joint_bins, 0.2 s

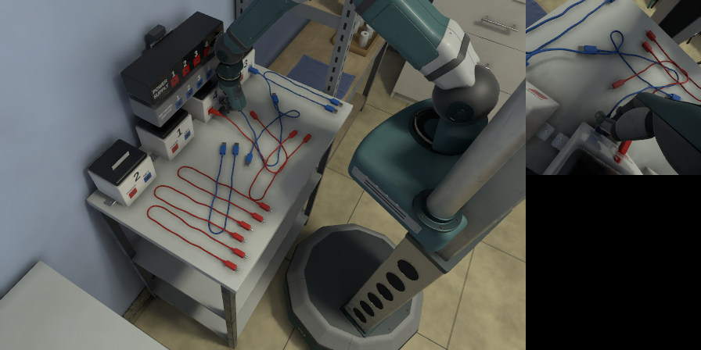R joints -26 52 93 32 -171, 579 229 34, 62 19 -76, -73 -21 -65, 0, tips 50 55 112, 21 45 118, 5 40 64. Torso joints 714. Base. Camera -109 656 841, 42 -38 -82, -61 -79 5

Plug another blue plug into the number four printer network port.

128 132 121 131 128 0 128 128 128 128 128 128 128 128 128 128 128 128 128
